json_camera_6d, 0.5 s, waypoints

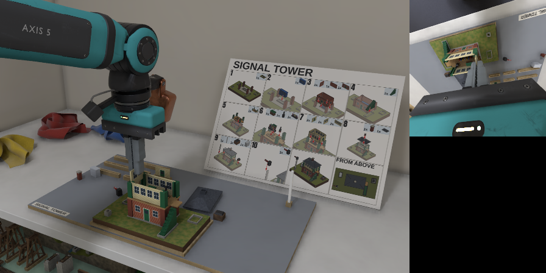R -131 57 756, 0 93 37, -89 -17 42, 2. Camera 450, 2 -93 -36
{"arm": {"position": [-0.131, 0.057, 0.756], "rotation": [-0.452, 0.333, -0.828, -0.892, -0.170, 0.418], "gripper": 0.002}}

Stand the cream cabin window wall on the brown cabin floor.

{"arm": {"position": [-0.133, 0.078, 0.763], "rotation": [-0.451, 0.314, -0.835, -0.893, -0.171, 0.417], "gripper": 0.000}}
